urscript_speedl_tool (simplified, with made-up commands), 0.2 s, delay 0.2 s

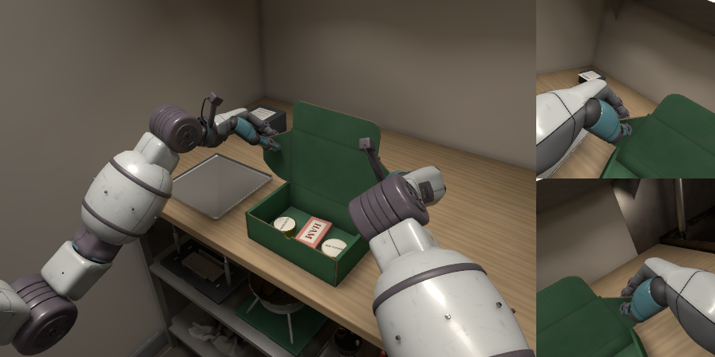R 223 466 641, -16 58 80, 98 0 20, 0, tips 20 48 152, 31 64 155, 6 69 155. L -9 467 831, 82 57 0, -1 0 -100, 0, tips 21 -48 153, 29 -66 153, 6 -67 155. Base. Camera 660, -3 56 83, 100 5 0

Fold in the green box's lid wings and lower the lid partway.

right: speedl(in_tool([0.008, -0.083, 0.025, -0.52, 0.04, 0.32]), a=5)
right: rq_move(255)
right: set_thumb([0.000, 0.000, 0.000])
right: set_index([0.000, 0.000, 0.000])
right: set_middle([0.000, 0.000, 0.000])
left: speedl(in_tool([0.008, 0.082, 0.024, 0.51, 0.03, -0.31]), a=5)
left: rq_move(255)
left: set_thumb([0.000, 0.000, 0.000])
left: set_index([0.000, 0.000, 0.000])
left: set_middle([0.000, 0.000, 0.000])
set_base([0.000, 0.000, 0.00])
